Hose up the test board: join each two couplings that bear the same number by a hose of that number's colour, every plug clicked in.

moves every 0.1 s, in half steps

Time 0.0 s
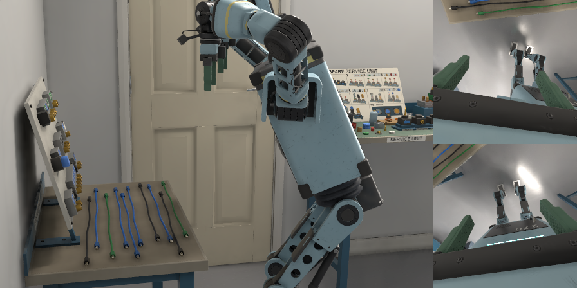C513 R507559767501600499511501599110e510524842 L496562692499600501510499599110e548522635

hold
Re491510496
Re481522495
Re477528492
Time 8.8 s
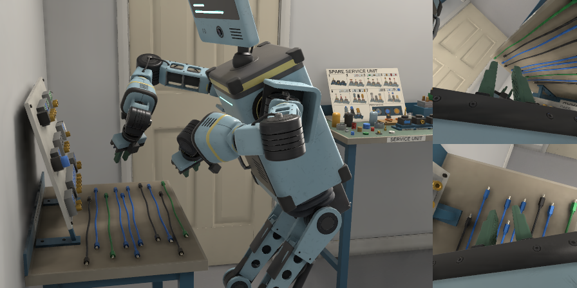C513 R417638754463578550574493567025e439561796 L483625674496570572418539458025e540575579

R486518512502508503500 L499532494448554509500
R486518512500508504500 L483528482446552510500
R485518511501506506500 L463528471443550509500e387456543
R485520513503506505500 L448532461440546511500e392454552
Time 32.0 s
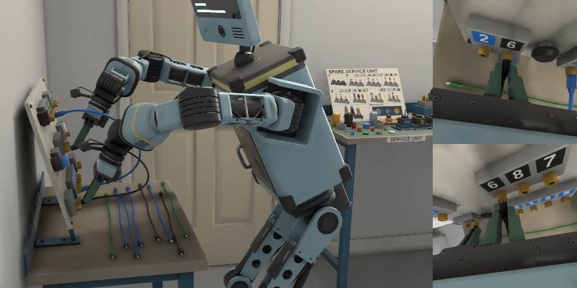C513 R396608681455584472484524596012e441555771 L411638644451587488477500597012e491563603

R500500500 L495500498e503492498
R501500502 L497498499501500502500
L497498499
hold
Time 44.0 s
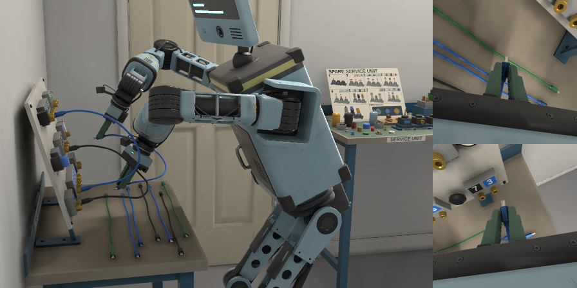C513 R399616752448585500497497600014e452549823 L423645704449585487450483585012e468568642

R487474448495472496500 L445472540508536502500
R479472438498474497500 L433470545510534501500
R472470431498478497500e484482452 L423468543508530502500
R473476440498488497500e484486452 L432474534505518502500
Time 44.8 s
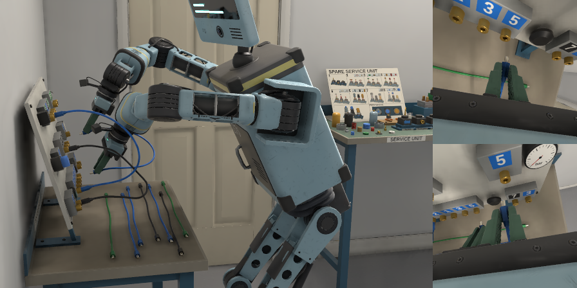C513 R392608735452587489477500597014e447546811 L404636715447585505472477593012e467567646

hold
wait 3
L500502500
hold
hold
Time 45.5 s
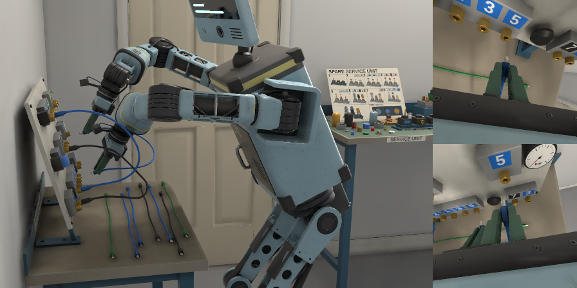C513 R392608735452587489478500597014e447546811 L404637715447585505472477593012e467567646

hold
R489496509498500501500 L494494490502500499500
R477492516499498503500 L486492480502500496500
R471496510 L478496482
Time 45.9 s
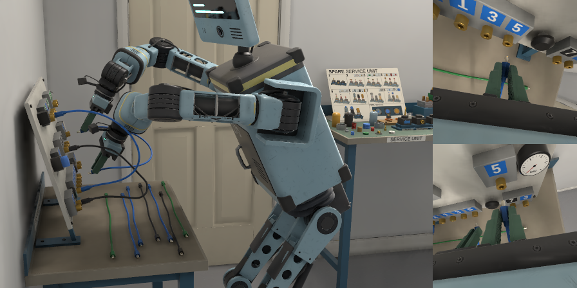C513 R388607737451586488477500597014e448546813 L402636712448585506472476593012e468567645

R471504498500500500500 L476504490
R475506493 L478508494
R478504494 L481506495
R479504496 L478504494498500501500
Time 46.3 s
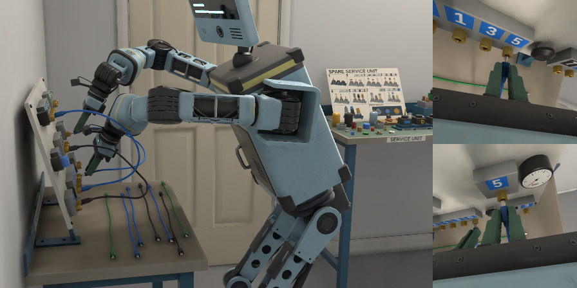C513 R383608736451586488477500597014e446548810 L397637711449586506472476593012e467569645

R476506495499500503500 L475502493
R475506496 L474502491499500503500
R469508494 L469504490
R468510495 L466506489
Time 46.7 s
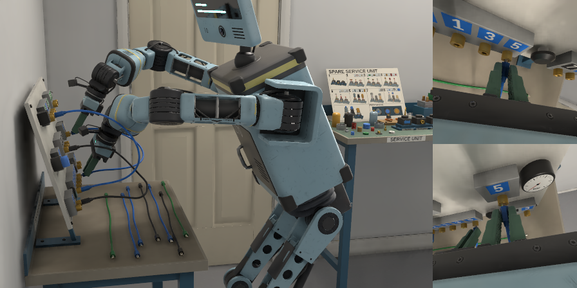C513 R382609735452587489477500597014e445549808 L396638710450586506472477593012e467570647

R464512493498500505500 L464508488499498507500
R459516493 L461512488
R459518493 L458514487
R459520493 L458516487
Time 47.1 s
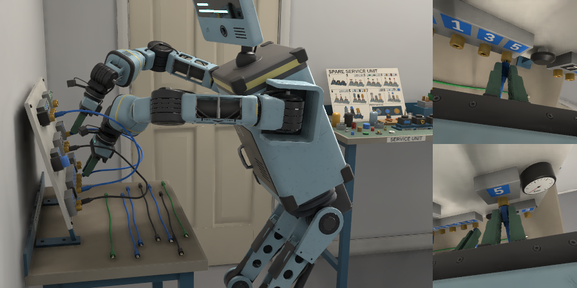C513 R381609735451586489477500597014e444550807 L395638710449586506472477593012e467571647

R462520494 L458516487
R465522495 L464516488
R467520494 L466516489
R477514497 L474510491
R488508500499500503500 L486504496499500503500
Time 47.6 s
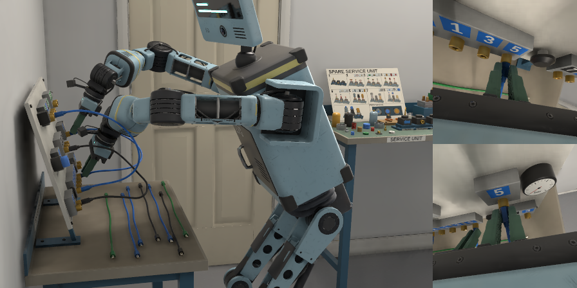C513 R380609735451586489477500597014e444550807 L395638710449586506472477593012e467571647

R496504500498500501500 L494502497
R500500500e505490504 L497498499501500502500
R500500500500500500500 L497498499
hold
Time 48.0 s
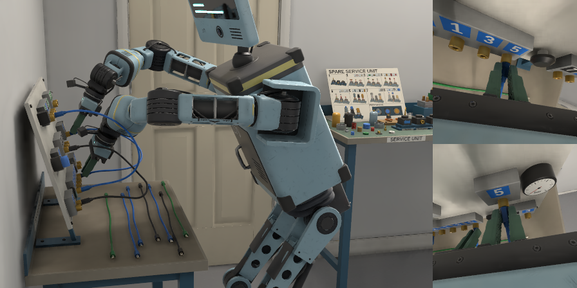C513 R380609735451586488477500597014e445548808 L394638710449586506472477593012e467571646

hold
hold
R503500501
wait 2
R505500502500500500510 L500498500500500500510
R505500502500500500508 L500498500500500500509
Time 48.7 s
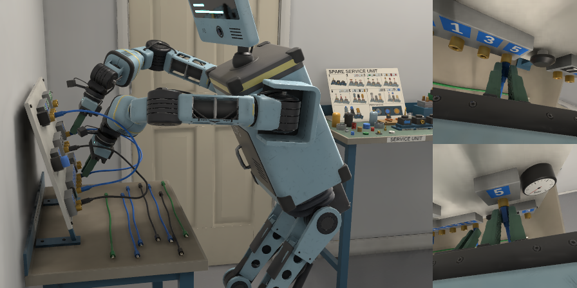C513 R381609735451586488477500597021e445548808 L394638710449586506472477593018e467570647

hold
hold
R508492502 L509494500
R526478509500502500500 L529480498498498501500
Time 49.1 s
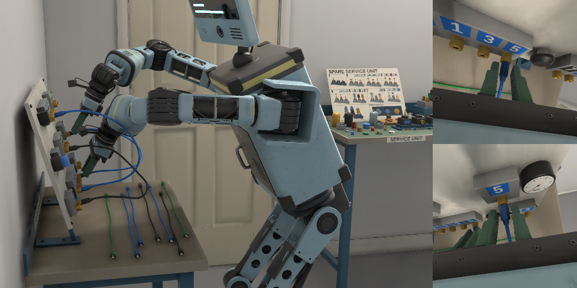C513 R382608735451586488477500597024e446548809 L395637710449586506472476593021e467570646

R548464519501508502500 L553468493497492499500
R567458533502516503500 L577464486495484498500e512448477
R574464545502524503500 L587470476495476498500
R571476552502530503500 L591482467492470498500
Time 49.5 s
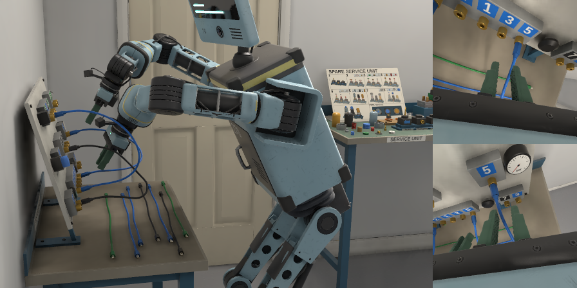C513 R395600742448585494488499599022e451542817 L410630707448586498462479590021e469560641

R568494551505534504500 L588498457492466498500
R569512548505536504500 L585510452489464497500
R570530546505536504500e503510517 L584522446489464497500
R571542540503536505500 L582532442491466496500
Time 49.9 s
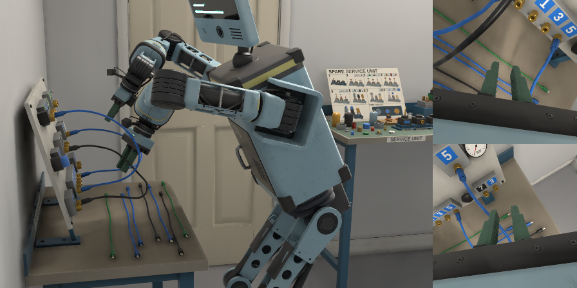C513 R410602753445583511514496599022e454541821 L429631697452585479440485579021e471557638

R571554536503534505500 L579540437491466496500
R571562531505534504500 L576544436492466498500
R569570525505534504500 L573546434490466499500
R566576520503534505500 L569544431489466497500
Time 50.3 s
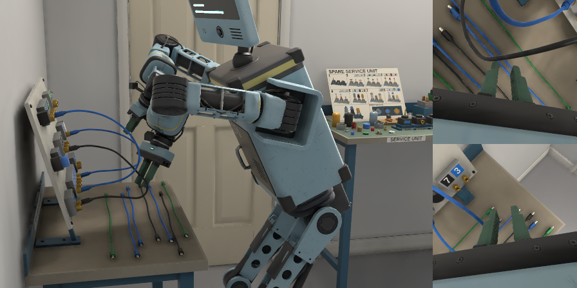C513 R425615760447580527539495592022e451544818 L445640683460584463422491562021e472560634

R562580513503534505500e466516439 L564544427491466496500
R557582507502534503500e464524424 L559544425492468498500e507524471
R553584500502532503500e462546425 L555544423492468498500
R550590495503532505500 L547540421492468498500
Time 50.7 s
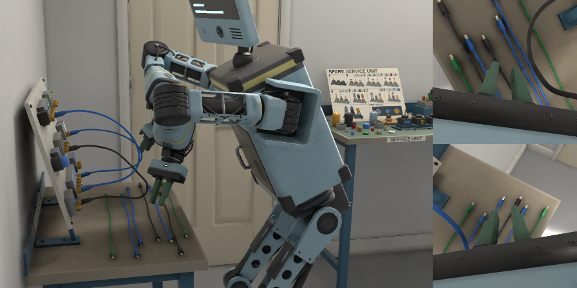C513 R438633762453578541560495580022e443551803 L459649667473582449409495541021e473566628

R542592490503534505500 L539542418492468498500
R531590482503534505500 L532540415490468499500
R516584475502534503500 L523538411490466499500
R495576466502534503500 L509534410492466498500
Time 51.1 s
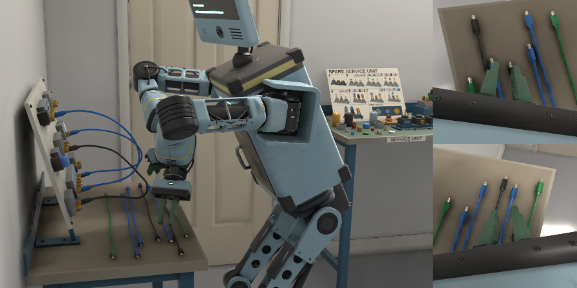C513 R445652758462575554579496561022e437569787 L466658648487578439402498518021e478573618

R468560460503534505500 L487528413492466498500
R441540457503534505500 L465518421490466499500e514504480
R425522460500532504500 L447508436490466499500
R413510464500532504500 L433498451492468498500
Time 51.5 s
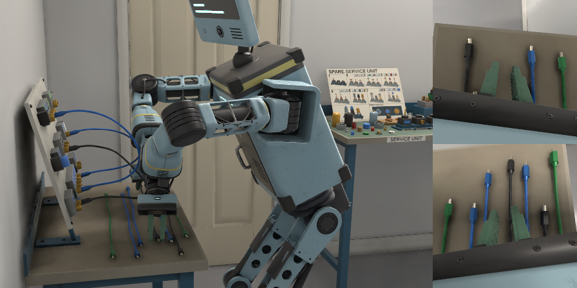C513 R434662749475572564592498539022e437579777 L460663631506574432400500492021e481574612

R421502474502528503500 L437494466493472499500
R439496482502520503500 L451492479496480500500
R462494489499512503500 L471494489497488499500
L486496496498496501500
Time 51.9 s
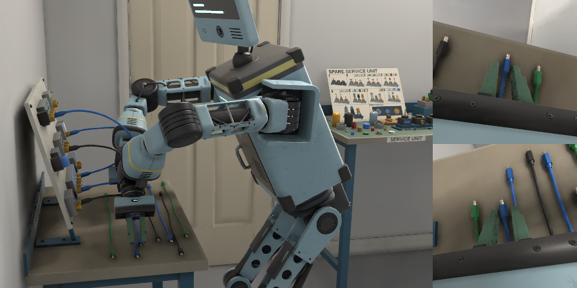C513 R421662745484571569597500523022e438581772 L449661626518571432403501476021e479576616

hold
hold
hold
hold
hold
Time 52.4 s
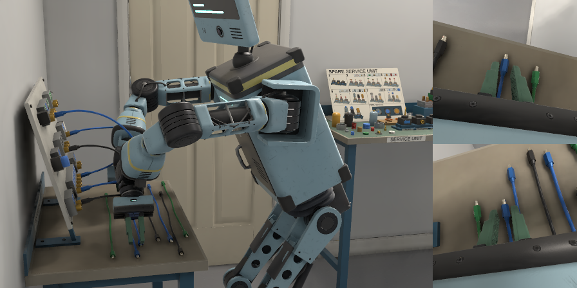C513 R421662745484571568597500523022e438581772 L449661625517571431403500476021e479576616

R497500499
hold
hold
hold
R498516513500500500496 L503514485
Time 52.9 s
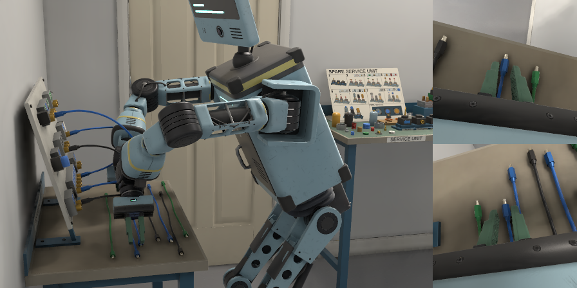C513 R420662745484571568597500523022e438581772 L449661626517571431403500476021e479576616

R495530524 L505528472500502500500
R495532519502500499500 L504530479
R497524506 L499524494
R500516500 L500516500
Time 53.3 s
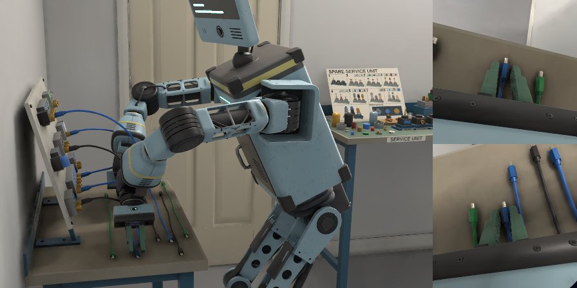C513 R419668748484571569597500523018e438585773 L449667622517571431403500476021e480579614

R502510499 L500508500
L500504500
hold
hold
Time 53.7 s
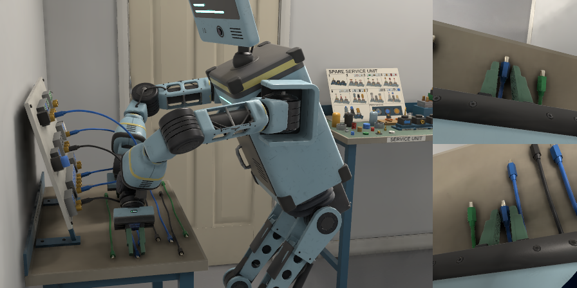C513 R419669748483570569597500523018e438585773 L449668622517571431403500476021e480580615

R500502500498500501483 L500502500500500500479
hold
hold
hold
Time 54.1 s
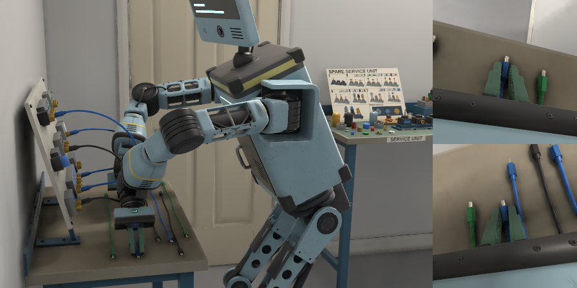C513 R420669748483571569597500523014e438585773 L450668622517571431403500476014e480580615

R508494498 L506492499500502500500
R526480497497498499500 L520474495503506501500
R550466495496492500500 L536452491504512502500
R571458492492484502500e495458516 L549436489507520505500
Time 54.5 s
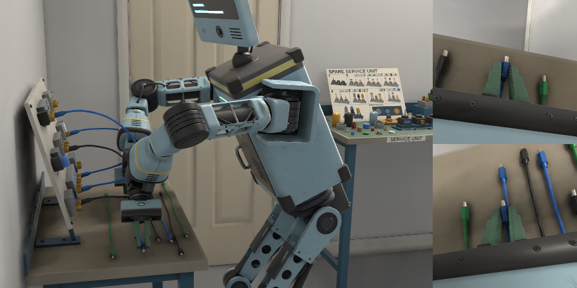C513 R427664747480572566596501528014e438582775 L455661620511572432401499484014e484575610

R576466492488478502500 L547438490510526506500
R565482489484474504500 L534454490510530506500e562470442
R547494485481472504500 L515468494510532506500e562496447
R532494480483470503500 L501476497512532505500e558504453
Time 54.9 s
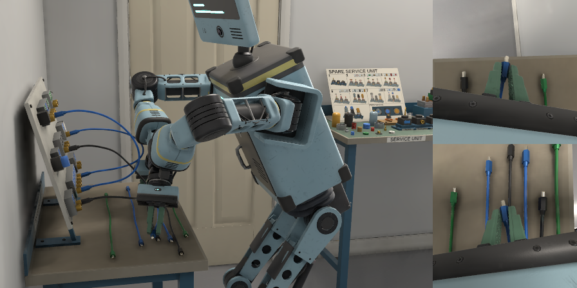C513 R440660744466579551588509546014e437576778 L461651619492578438400494506014e497568597

R519490473483468503500 L491478500510532506500e552502462
R507488468482470505500 L485480502511532507500e550502467
R500484463482470505500 L477482504511534507500e551508469
R493482460481470504500 L471484505511534507500e551508469
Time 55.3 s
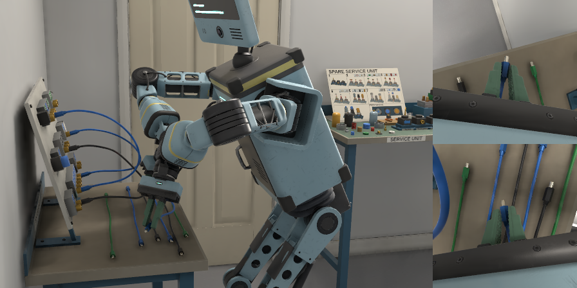C513 R442657737453583530575519564012e437572779 L457647619474582449405488530014e508569589

R491480455481470504500 L469484506513534507500e546500476
R489478451481470504500 L468482509513534507500e542494481
R486476446481468504500 L469480511512534509500e541494484
R485474442481468504500 L471480514512534509500
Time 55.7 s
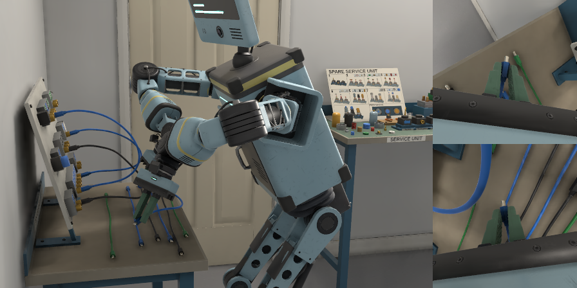C513 R439652726447584507558530576012e437567781 L450643621458584466417480552014e518568585

R483470438482470505500 L469478518513534507500
R484470435482470505500 L467478519513534507500
R479468434480468505500 L466478521513532507500
R476468433480468505500 L464480522511532507500
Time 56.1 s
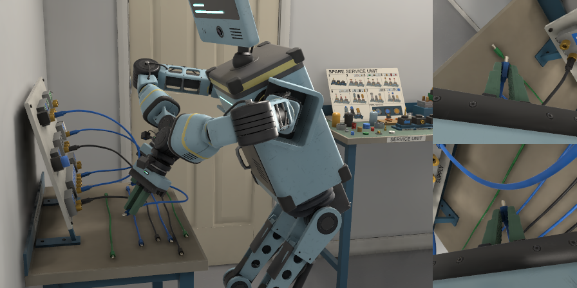C513 R435645711445582482537543582012e438564784 L443638625448584486433470569014e524568583

R472472435481468504500e502486512 L464482525511532507500
R468474435481470504500 L462484526511532507500
R460476438481470504500 L458488528511530507500
R454478439481468504500 L453492531510530506500e479490507
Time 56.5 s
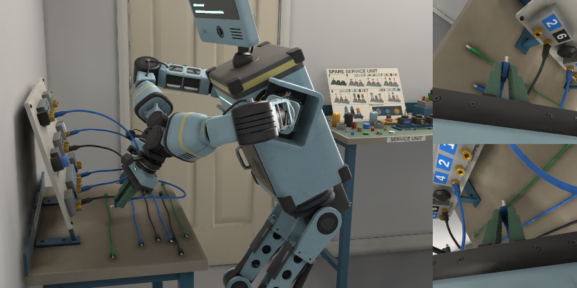C513 R427640697450576459517555582012e438562786 L434635631442581505453461579014e524567582

R443480436481470504500 L448498534510528506500e467486512
R432482433484474504500 L443500537510524506500e457492517
R436488440488480502500 L449504531507518505500
R448490456492488502500 L460502523504510502500
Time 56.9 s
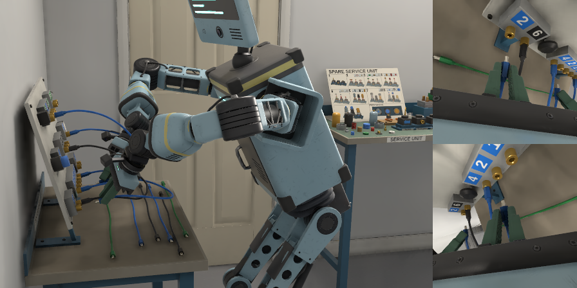C513 R414636684457569443501564577012e438564786 L423636638442579520468455583014e516566586

R468498477e501496481 L477504513
R488500491 L492500507
hold
hold
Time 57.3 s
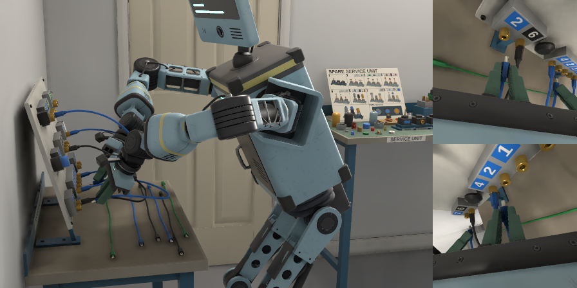C513 R411636682457569442500565576012e438563783 L421636640442579520468455583014e512565587

hold
hold
R499500503 L498500497
R491502512500496496500 L494500485500502500500
R481506520499492494500 L489502476502504499500
